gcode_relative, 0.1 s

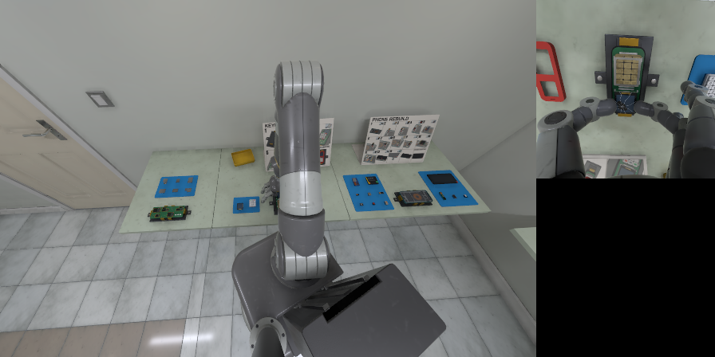R 413 -169 47, -1 -2 -100, 42 91 -2, 25, tips 0 -26 158, 30 95 176, 0 23 160, -30 95 177. Base. Head -28 55. Camera 4 123 917, 51 -27 -82, -47 -88 0

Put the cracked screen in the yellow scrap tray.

G91 G1 X-0.3 Y-0.6 Z2.3 A0.0 B0.0 C0.0 S10.9
